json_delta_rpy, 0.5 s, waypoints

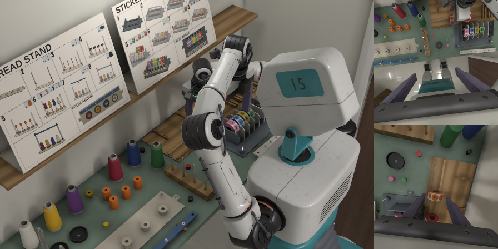R 570 -174 85, 11 0 -99, 99 -1 11, 68. L 304 -26 345, 0 0 -100, 0 -100 0, 128. Base. Camera -378 977 1382, 49 -57 -66, -77 -64 -2

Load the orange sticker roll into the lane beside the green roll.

{"right": {"position": {"x": 5.2, "y": -1.9, "z": -48.3}, "rotation": {"roll": -0.1, "pitch": 0.1, "yaw": 0.0}}, "left": {"position": {"x": 0.1, "y": -0.1, "z": 0.0}}}
